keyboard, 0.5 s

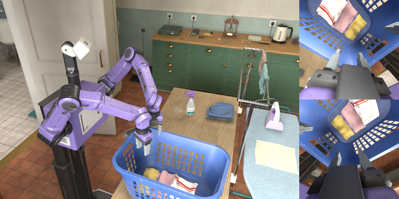R -39 896 957, 1 100 1, 62 0 -78, 55. L 17 896 1088, 0 100 -2, -100 -1 -8, 55. Base. Camera 2032, 0 53 85, 100 1 0

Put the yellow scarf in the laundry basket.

R> a32 r35 w10 k1 q14 z25 L> a30 r35 w21 i1 e12 z25
